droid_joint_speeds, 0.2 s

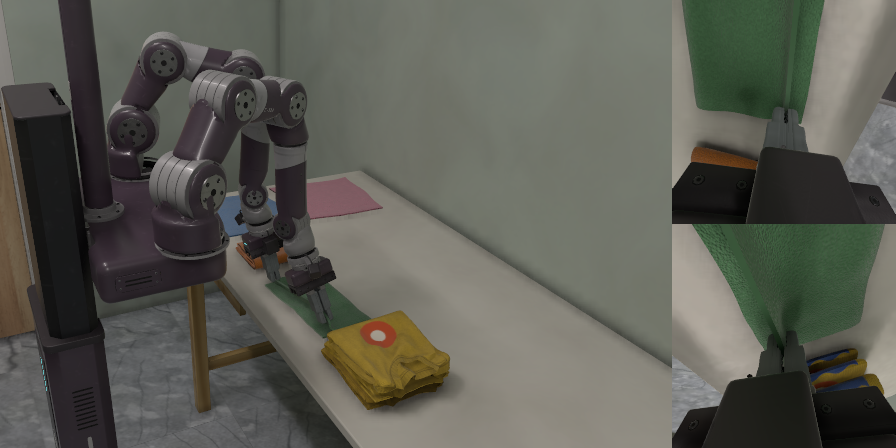R joints -29 36 54 88 -94 22 33, 368 -115 813, 22 -30 -93, 98 3 22, 7. L joints -17 27 63 94 1 -15 -72, 341 102 814, 19 -6 -98, -98 -3 -19, 2. Torso joints 776. Base. Camera -257 -1280 1648, 44 79 -42, 88 -47 3

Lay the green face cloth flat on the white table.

[0.02, -0.09, 0.18, -0.10, -0.17, -0.02, 0.16, 0.92, 0.02, -0.02, 0.09, 0.05, -0.15, -0.17, 0.14, 0.99, 0.000, 0.000, 0.000, 0.00]
